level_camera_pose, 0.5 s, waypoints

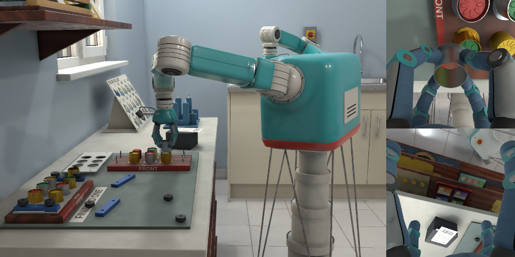R 326 200 1902, 0 100 0, -53 0 -85, 126, tips 0 -73 123, 72 0 123, 0 72 123, -72 0 123. L -102 354 1490, 0 100 0, -67 0 74, 32, tips 0 23 122, 23 0 122, 0 -22 122, -22 0 122. Base. Camera 457, 0 20 98, 100 2 0
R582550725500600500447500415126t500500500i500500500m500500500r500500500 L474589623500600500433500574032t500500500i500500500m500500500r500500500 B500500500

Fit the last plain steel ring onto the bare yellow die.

L474590642500600500433500574017t500489495i482500492m500518492r517500492
